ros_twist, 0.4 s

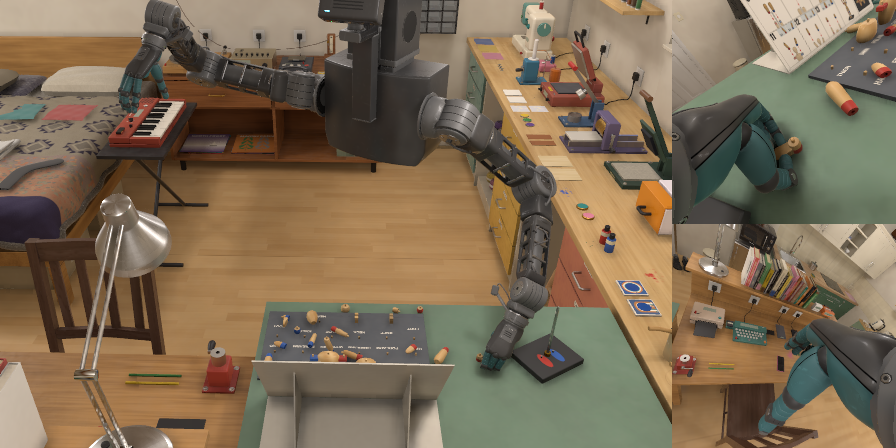R 478 -434 609, 0 0 -100, 100 0 0, 96, tips 15 -12 123, 21 106 124, 4 106 125, -13 107 122. L 299 490 -4, 3 -25 -97, -100 -7 -1, 7, tips 17 -28 106, 19 -56 108, 6 -43 73, -10 -41 65. Base. Camera 1553 795 1186, -73 -45 -52, -52 85 0

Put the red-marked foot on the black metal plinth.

right_twist: {linear: {x: 0.000, y: 0.000, z: 0.000}, angular: {x: 0.00, y: 0.00, z: 0.00}}
right_gripper: {position: 0.096}
right_thumb: {thumb_x: 0.000, thumb_y: 0.000, thumb_z: 0.000}
right_index: {index_x: 0.000, index_y: 0.000, index_z: 0.000}
right_middle: {middle_x: 0.000, middle_y: 0.000, middle_z: 0.000}
right_ring: {ring_x: 0.000, ring_y: 0.000, ring_z: 0.000}
left_twist: {linear: {x: -0.001, y: 0.000, z: 0.046}, angular: {x: 0.00, y: 0.00, z: 0.00}}
left_gripper: {position: 0.000}
left_thumb: {thumb_x: 0.000, thumb_y: -0.003, thumb_z: 0.000}
left_index: {index_x: 0.000, index_y: 0.003, index_z: -0.001}
left_middle: {middle_x: 0.000, middle_y: 0.000, middle_z: -0.006}
left_ring: {ring_x: 0.000, ring_y: 0.000, ring_z: -0.006}
cmd_vel: {linear: {x: 0.000, y: 0.000}, angular: {z: 0.000}}
